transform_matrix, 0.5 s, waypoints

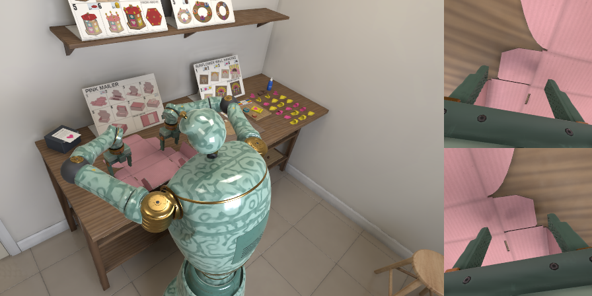R 577 -165 850, 0 5 -100, 3 -100 -5, 86. L 571 126 849, 0 -5 -100, 3 -100 5, 85. Base. Camera -344 540 1819, 48 -61 -64, -70 -70 13
right matrix: 1.000 0.031 -0.003 0.577 0.031 -0.998 0.050 -0.165 -0.002 -0.051 -0.999 0.850; gripper: 0.086
left matrix: 0.999 0.032 0.001 0.571 0.032 -0.998 -0.055 0.126 -0.001 0.055 -0.998 0.849; gripper: 0.085
base: 0.000 0.000 0.000

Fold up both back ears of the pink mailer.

right matrix: 1.000 0.030 -0.002 0.579 0.030 -0.998 0.049 -0.160 0.000 -0.049 -0.999 0.823
left matrix: 0.999 0.032 0.001 0.572 0.032 -0.998 -0.054 0.122 0.000 0.054 -0.999 0.822
